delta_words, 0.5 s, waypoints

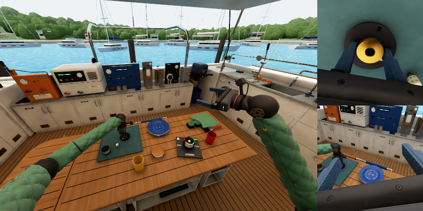R 239 243 478, -63 16 76, 72 -26 65, 110. L -323 781 695, 0 100 0, 11 0 -99, 47. Camera 811, 0 54 84, 100 0 0

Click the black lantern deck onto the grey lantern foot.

R right 0 tipaway 0 L right 29 up 55 near 6 cw 8 close 10
